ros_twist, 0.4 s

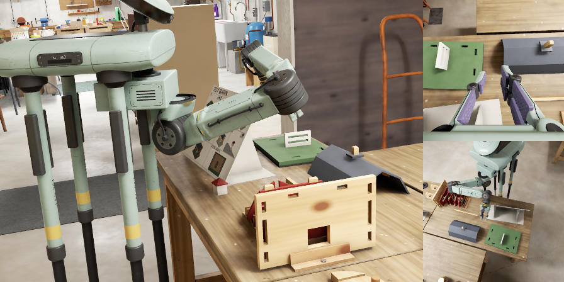R 575 278 207, 48 18 -86, 34 -94 -1, 30. Base. Camera 524 -1534 614, -12 96 -26, 99 11 -7

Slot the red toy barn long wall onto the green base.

twist: {linear: {x: 0.002, y: -0.237, z: 0.018}, angular: {x: -0.04, y: 0.07, z: 0.01}}
gripper: {position: 0.030}
cmd_vel: {linear: {x: 0.000, y: 0.000}, angular: {z: 0.000}}
